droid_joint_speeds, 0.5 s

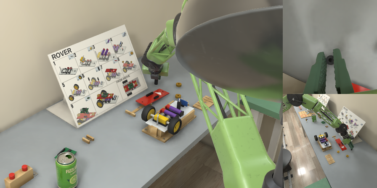R joints 4 57 74 -55 20 -107, 1176 -143 829, 56 -31 -77, -49 -87 0, 14. Torso joints 570. Base. Camera -384 533 1794, 79 -31 -53, -34 -94 4

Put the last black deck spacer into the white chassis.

[-0.02, -0.14, 0.16, -0.06, 0.00, 0.08, 1.00, 0.000, 0.000, 0.000, 0.000]
